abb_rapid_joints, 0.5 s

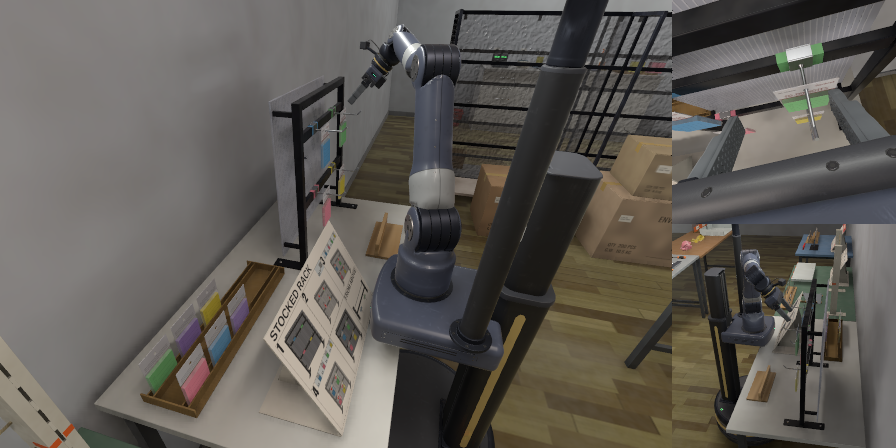R joints 68 30 49 37 88 109, 381 -448 521, 63 4 -77, 10 -99 3, 85. Torso joints 510. Base. Camera 87 706 749, 25 -81 -53, -95 -30 1
MoveAbsJ [68.4,29.8,48.6,37.1,87.8,108.5], vmax, fine, tool0;
g_MoveTo 84.8;
Set_torso [509.9];
Set_base [0.0,0.0,0.0];

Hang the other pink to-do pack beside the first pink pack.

MoveAbsJ [56.5,20.2,49.9,37.5,91.3,109.0], vmax, fine, tool0;
g_MoveTo 23.8;
